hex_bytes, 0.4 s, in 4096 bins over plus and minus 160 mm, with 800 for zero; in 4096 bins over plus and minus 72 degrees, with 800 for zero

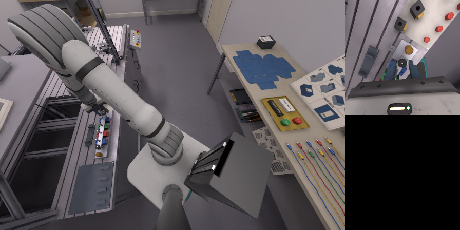R -459 651 382, 0 100 0, 71 0 70, 33. Base. Camera 734, 0 87 49, 100 0 0

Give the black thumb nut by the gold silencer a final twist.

7FB7FF85D8007FB7F9FFF800800800
